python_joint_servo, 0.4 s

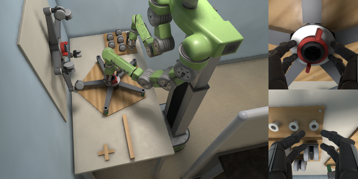R joints 84 -32 56 76 152 121 -29, 174 -523 48, 24 -2 -97, 8 100 0, 34, tips 19 -25 147, 18 25 146, -18 25 146, -18 -25 146. L joints -52 26 13 61 137 125 55, 396 -210 62, -1 -1 -100, 69 73 -1, 78, tips 18 47 147, 18 -47 147, -18 -47 147, -18 46 146. Torso joints 768. Base. Camera 499 719 1259, -16 -54 -82, -96 28 1
right.servo_j([1.468, -0.554, 0.986, 1.328, 2.655, 2.116, -0.508])
right.gripper.move(0.034)
right.move_thumb(0.019, -0.025, 0.147)
right.move_index(0.018, 0.025, 0.146)
right.move_middle(-0.018, 0.025, 0.146)
right.move_ring(-0.018, -0.025, 0.146)
left.servo_j([-0.906, 0.451, 0.234, 1.071, 2.383, 2.185, 0.956])
left.gripper.move(0.078)
left.move_thumb(0.018, 0.047, 0.147)
left.move_index(0.018, -0.047, 0.147)
left.move_middle(-0.018, -0.047, 0.147)
left.move_ring(-0.018, 0.046, 0.146)
torso.move(0.768)
base.move(0.000, 0.000, 0.000)

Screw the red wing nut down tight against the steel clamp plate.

right.move_index(0.018, 0.025, 0.147)
right.move_middle(-0.018, 0.025, 0.147)
right.move_ring(-0.018, -0.025, 0.147)
left.servo_j([-0.907, 0.450, 0.235, 1.072, 2.383, 2.185, 0.956])
left.gripper.move(0.029)
left.move_thumb(0.018, 0.020, 0.143)
left.move_index(0.018, -0.011, 0.140)
left.move_middle(-0.018, -0.011, 0.140)
left.move_ring(-0.018, 0.010, 0.139)
